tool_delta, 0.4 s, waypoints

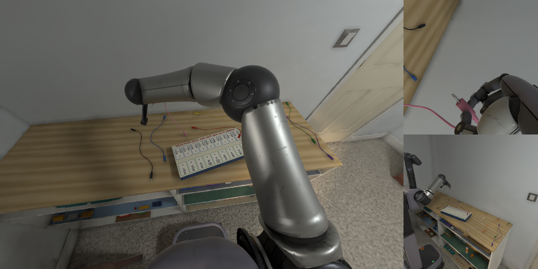R -196 357 464, 36 72 59, -86 1 52, 1, tips 15 29 89, 16 47 91, 5 38 53, -8 37 47. Base. Head -8 52. Camera 672, 0 79 61, 100 0 0

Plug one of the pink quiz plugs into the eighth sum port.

R465369584489464486499t502515492i503485489m500500500r500500500 B500500500
